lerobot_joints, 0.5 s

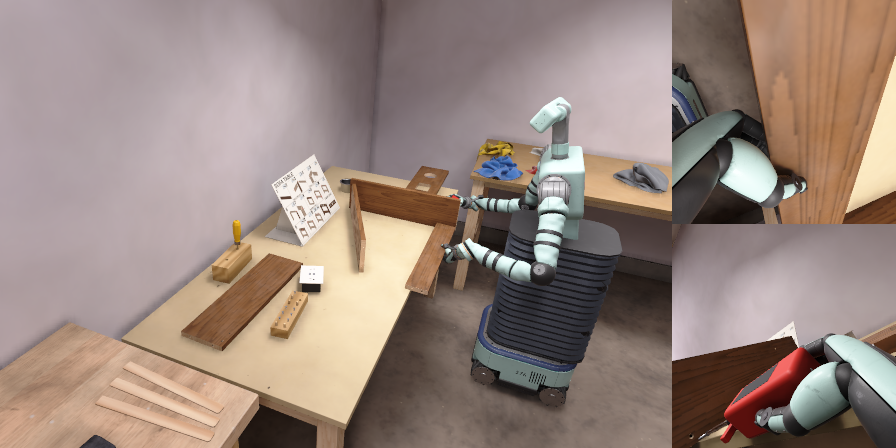R joints 17 16 16 68 149 -86 -15, 492 -235 745, 7 100 0, 90 -6 43, 37, tips 12 16 105, 17 67 106, 3 64 105. L joints 1 46 -10 114 86 -51 154, 451 227 730, 64 -77 -1, 3 1 100, 12, tips 13 -25 104, 18 -49 105, 5 -50 105. Torso joints 168. Base. Camera 228 2052 1787, 33 -82 -47, -92 -39 4
{"right_j1.pos": 17.4, "right_j2.pos": 15.8, "right_j3.pos": 16.1, "right_j4.pos": 68.3, "right_j5.pos": 149.5, "right_j6.pos": -86.0, "right_j7.pos": -15.1, "right_grip.pos": 46, "right_thumb_x.pos": 12.5, "right_thumb_y.pos": 15.9, "right_thumb_z.pos": 104.9, "right_index_x.pos": 17.3, "right_index_y.pos": 67.3, "right_index_z.pos": 105.9, "right_middle_x.pos": 2.9, "right_middle_y.pos": 64.5, "right_middle_z.pos": 105.4, "left_j1.pos": 1.1, "left_j2.pos": 46.0, "left_j3.pos": -10.2, "left_j4.pos": 113.6, "left_j5.pos": 86.2, "left_j6.pos": -51.3, "left_j7.pos": 153.9, "left_grip.pos": 15, "left_thumb_x.pos": 12.5, "left_thumb_y.pos": -24.7, "left_thumb_z.pos": 104.1, "left_index_x.pos": 18.0, "left_index_y.pos": -49.1, "left_index_z.pos": 105.1, "left_middle_x.pos": 4.5, "left_middle_y.pos": -50.3, "left_middle_z.pos": 104.8, "t1.pos": 167.8, "forward.pos": 0.0, "left.pos": 0.0, "turn_left.pos": 0.0}

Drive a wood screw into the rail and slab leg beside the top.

{"right_j1.pos": 17.1, "right_j2.pos": 14.5, "right_j3.pos": 15.7, "right_j4.pos": 69.4, "right_j5.pos": 148.9, "right_j6.pos": -84.9, "right_j7.pos": -15.2, "right_grip.pos": 28, "right_thumb_x.pos": 14.0, "right_thumb_y.pos": 41.9, "right_thumb_z.pos": 97.8, "right_index_x.pos": 18.1, "right_index_y.pos": 64.9, "right_index_z.pos": 106.3, "right_middle_x.pos": 3.9, "right_middle_y.pos": 50.3, "right_middle_z.pos": 101.4, "left_j1.pos": 1.2, "left_j2.pos": 46.1, "left_j3.pos": -10.4, "left_j4.pos": 113.3, "left_j5.pos": 86.1, "left_j6.pos": -51.5, "left_j7.pos": 154.0, "left_grip.pos": 0, "left_thumb_x.pos": 19.6, "left_thumb_y.pos": -67.0, "left_thumb_z.pos": 78.1, "left_index_x.pos": 15.9, "left_index_y.pos": -21.4, "left_index_z.pos": 88.8, "left_middle_x.pos": 4.3, "left_middle_y.pos": -36.1, "left_middle_z.pos": 97.3, "t1.pos": 167.5, "forward.pos": 0.0, "left.pos": 0.0, "turn_left.pos": 0.0}
